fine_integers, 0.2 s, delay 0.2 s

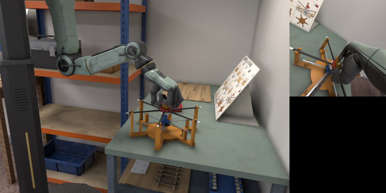R 390 -387 115, 1 -4 -100, 56 -83 4, 19, tips 22 29 129, 23 83 131, 8 53 89, -14 48 79. Base. Camera -128 -1138 470, 46 83 -32, 88 -48 3
38979,-38671,11530,29639,9140,29,1933,2246,2947,12889,2275,8309,13080,813,5271,8938,-1352,4842,7930,0,0,0

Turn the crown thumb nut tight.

39178,-38715,11489,26586,16191,302,1924,2259,2932,12930,2274,8303,13085,814,5273,8950,-1351,4841,7940,3,1,-3
